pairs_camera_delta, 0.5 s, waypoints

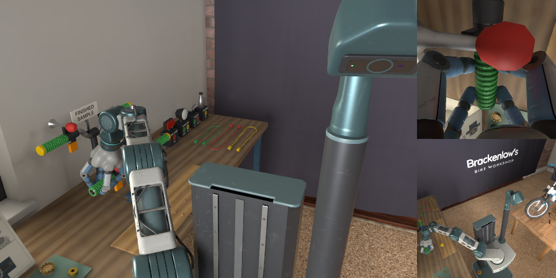R -361 152 1147, -30 81 50, 34 58 -74, 45, tips 0 -32 157, 32 0 157, 0 32 157, -34 0 157. Base. Camera 1570, -2 -91 -42

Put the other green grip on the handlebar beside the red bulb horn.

position x=+2 y=-1 z=+3 rotation rx=+0.1 ry=-0.1 rz=+0.3 grip=+14 thumb thumb_x=+0 thumb_y=-9 thumb_z=+0 index index_x=+9 index_y=+0 index_z=+0 middle middle_x=+0 middle_y=+9 middle_z=+0 ring ring_x=-9 ring_y=+0 ring_z=+0 | base forward=+0 left=+0 turn_left=-0.1
